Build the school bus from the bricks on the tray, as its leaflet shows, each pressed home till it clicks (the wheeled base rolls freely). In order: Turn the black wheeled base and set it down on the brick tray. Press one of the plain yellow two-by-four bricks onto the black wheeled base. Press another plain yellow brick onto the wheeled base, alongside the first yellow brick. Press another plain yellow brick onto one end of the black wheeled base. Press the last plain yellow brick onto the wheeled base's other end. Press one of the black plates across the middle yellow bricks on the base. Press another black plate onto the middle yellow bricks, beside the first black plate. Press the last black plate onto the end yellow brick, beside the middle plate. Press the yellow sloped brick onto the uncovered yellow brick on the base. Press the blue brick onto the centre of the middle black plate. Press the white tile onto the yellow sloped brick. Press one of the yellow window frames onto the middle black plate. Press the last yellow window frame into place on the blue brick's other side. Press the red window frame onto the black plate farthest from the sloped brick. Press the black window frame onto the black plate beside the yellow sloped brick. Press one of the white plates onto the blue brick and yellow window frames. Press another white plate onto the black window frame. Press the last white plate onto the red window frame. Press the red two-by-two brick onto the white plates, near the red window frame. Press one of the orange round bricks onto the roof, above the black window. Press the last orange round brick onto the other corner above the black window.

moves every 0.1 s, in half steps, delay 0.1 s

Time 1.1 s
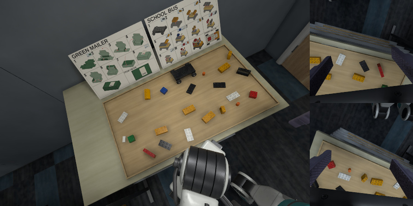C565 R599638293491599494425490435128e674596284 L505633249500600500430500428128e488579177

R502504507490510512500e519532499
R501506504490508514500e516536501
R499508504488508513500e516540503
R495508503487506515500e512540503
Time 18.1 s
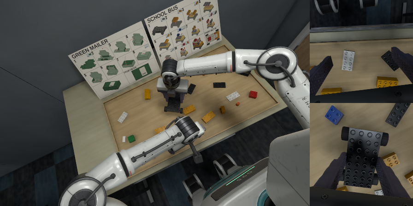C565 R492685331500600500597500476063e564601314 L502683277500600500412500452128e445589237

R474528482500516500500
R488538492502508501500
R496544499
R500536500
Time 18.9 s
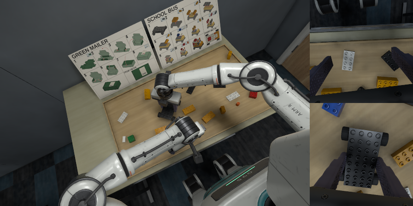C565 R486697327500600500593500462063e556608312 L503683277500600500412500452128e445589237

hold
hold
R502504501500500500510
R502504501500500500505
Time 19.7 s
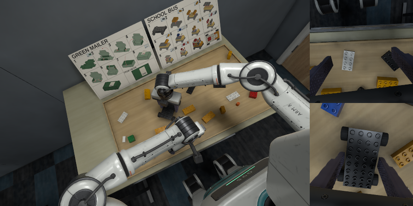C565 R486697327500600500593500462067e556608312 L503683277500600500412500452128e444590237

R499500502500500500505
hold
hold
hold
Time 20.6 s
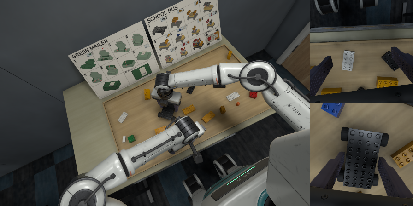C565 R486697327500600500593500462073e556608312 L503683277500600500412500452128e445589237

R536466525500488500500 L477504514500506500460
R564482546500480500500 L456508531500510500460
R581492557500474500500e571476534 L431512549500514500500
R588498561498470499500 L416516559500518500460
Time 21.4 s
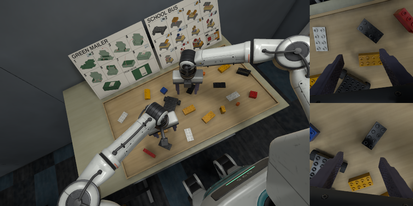C565 R513690346500600500600500494078e581601322 L478688294501600499405501469077e437599235

R590498562500470500500 L481502513
R590498562501470498500
R588500561501470498500
R588500561501470498500e560526509
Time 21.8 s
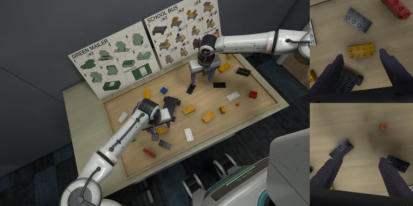C565 R534689360500600500599500517078e598602326 L473689297500600500404500473077e436601235

R588498563500470500500e557526506
R590500562500470500500
R588500561501470498500
R581500557501474498500
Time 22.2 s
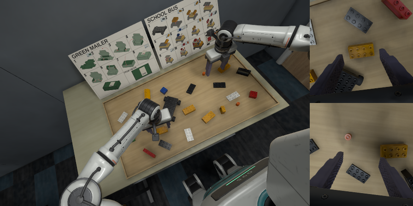C565 R553689374500600500592500539078e611607327 L473689297500600500404500473077e437601235

R562500543500480500500
R538498526500486500500
R516498511
R503500503
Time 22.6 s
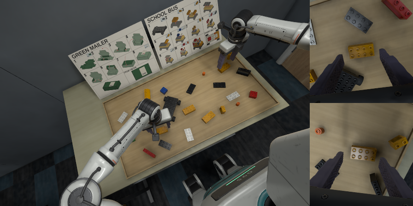C565 R568689384500600500584501554078e616610327 L473689297500600500404500473077e437601235

hold
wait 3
R498500499
hold
R498500499
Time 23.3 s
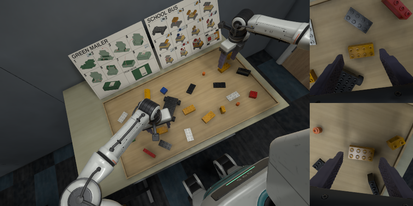C565 R568689384500600500584500554078e616610327 L473689297500600500404500473077e437601235

hold
hold
L500516500
L500534500
L500546500
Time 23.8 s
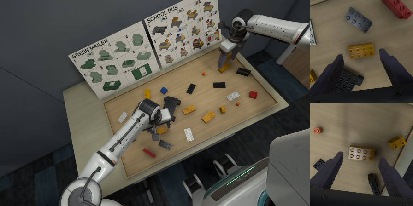C565 R568689384500600500584500554078e616610327 L473690298500600500404500473077e436601236

L499546502501500498492
L500536500
L500522500
L500510500
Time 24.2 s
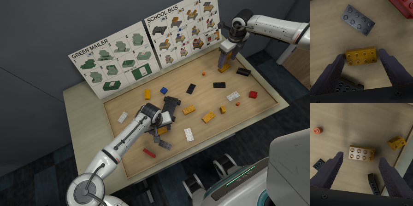C565 R568689384500600500584500554078e616610327 L473699298501600500404500473069e436606238

hold
hold
L500500500500500500460
L500500500500500500460
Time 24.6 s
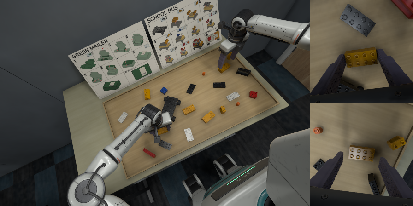C565 R568689384500600500584500554078e616610327 L473701298500600500404500473069e436607238

L500500500500500500490
L500500500500500500490
L500496500500500500490
L500484500
L500468500e504478495
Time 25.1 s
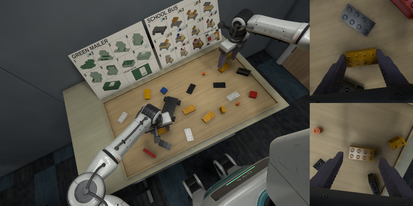C565 R568689384500600500584500554078e616610327 L473700298500600500404500473062e436607238

L500456500
L501452502499498502500
L504460516500486500500
L508472529500476500500
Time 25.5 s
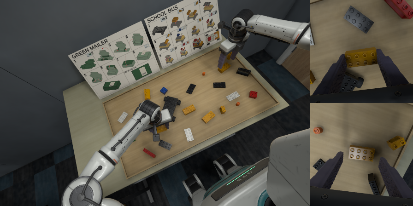C565 R568689384500600500584500554078e616610327 L473690298500600500404500471062e436602236

L511484539500468500500
L513492541500464500500
L512498543500464500500
L512498543502464501500
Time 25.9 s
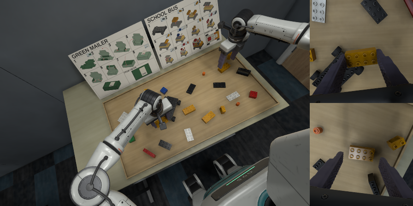C565 R568689384500600500584500554078e616610327 L476687307500600500415500448062e441601242

L512500543502464501500e531498530
L512500543500466500500e535498531
L512498543500466500500
L510498543502464501500
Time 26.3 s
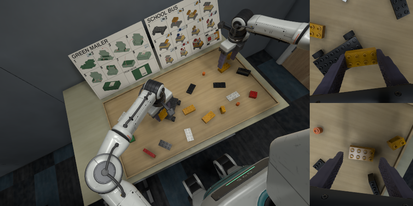C565 R568689384500600500584500554078e616610327 L479687316500600499432500426062e448601249

L511498541502466501500
L511498539502468501500
L509500532500472500500
L507500525500478500500
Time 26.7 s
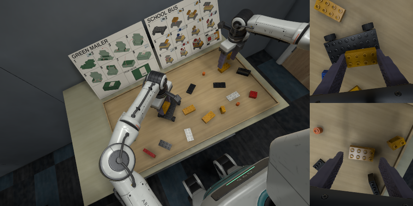C565 R568689384500600500584500554078e616610327 L481687325500600500454500411062e455603255

L504498516502486501500
L503500509502492501500
L500500506
L499500502
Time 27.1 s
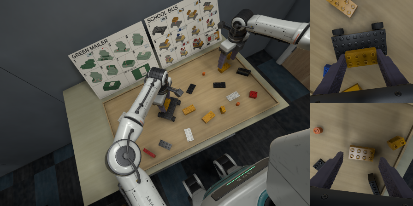C565 R568689384500600500584500554078e616610327 L482687328500600500463500407062e459605258

hold
hold
L500512500
L500524500
L501524498
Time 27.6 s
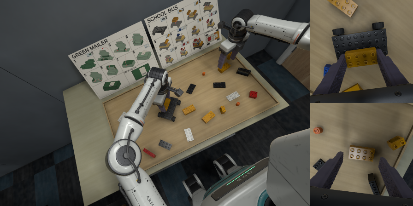C565 R568689384500600500584500554078e616610327 L482687329500600500462500407062e459605258

L500516500
L500512500
L500512500e504498501
L500522500
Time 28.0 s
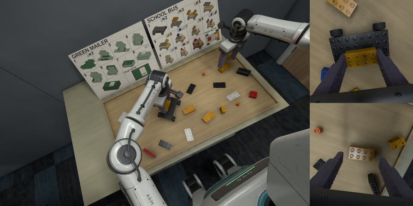C565 R568689384500600500584500554078e616610327 L482692329500600500462500407062e459608259

L500534500
L499536498
L499532496
hold
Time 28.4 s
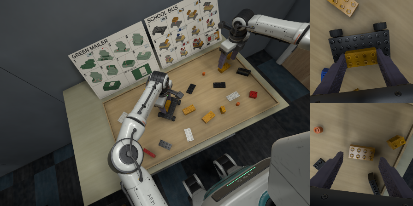C565 R568688384500600500584500554078e616610327 L482693329500600501462501407062e459608259

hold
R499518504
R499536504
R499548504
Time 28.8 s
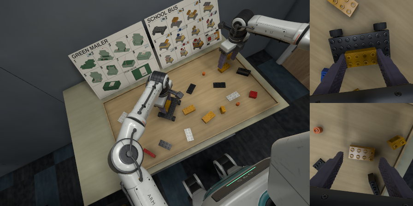C565 R568690384500600500584500554078e615611327 L482693329500600501462501407062e459608259

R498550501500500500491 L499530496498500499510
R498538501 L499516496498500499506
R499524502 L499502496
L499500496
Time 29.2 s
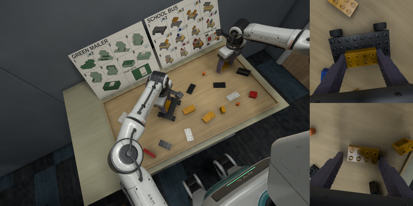C565 R568700384500600500584500554078e615615328 L482693329500600501462501407062e459608259

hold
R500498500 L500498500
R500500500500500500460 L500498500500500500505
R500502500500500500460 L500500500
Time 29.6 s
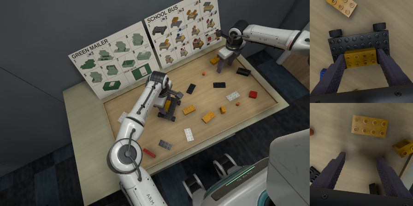C565 R568701384500600500584500554069e615616328 L482693328500600500462500407068e459608259

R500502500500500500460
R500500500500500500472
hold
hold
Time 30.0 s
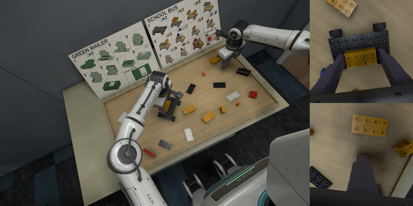C565 R568701384500600500584500554000e615616328 L482693328500600500462500407073e459608259

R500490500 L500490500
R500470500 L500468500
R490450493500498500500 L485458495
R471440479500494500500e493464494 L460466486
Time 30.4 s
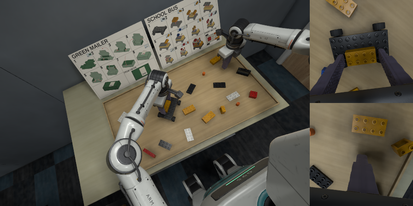C565 R568698384500600500584500554000e615614328 L482689328500600500462500407073e459606259

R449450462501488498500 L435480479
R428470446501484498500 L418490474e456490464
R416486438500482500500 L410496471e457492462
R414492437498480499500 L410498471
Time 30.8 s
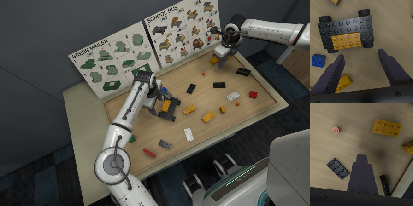C565 R557687376501600501579499561000e612608327 L469684324500600500462500407073e451603252

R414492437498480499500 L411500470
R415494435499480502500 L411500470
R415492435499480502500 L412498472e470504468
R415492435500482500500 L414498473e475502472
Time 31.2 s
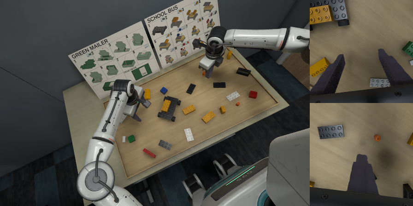C565 R538686362501600501569499572000e603605327 L449684318500600501462501407073e441604243

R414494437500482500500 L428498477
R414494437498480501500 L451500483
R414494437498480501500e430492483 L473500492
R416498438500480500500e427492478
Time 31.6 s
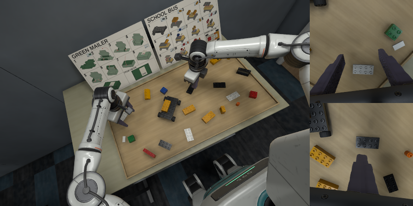C565 R519684348501600500558499582000e589604325 L433683312501600500462501407073e437605238

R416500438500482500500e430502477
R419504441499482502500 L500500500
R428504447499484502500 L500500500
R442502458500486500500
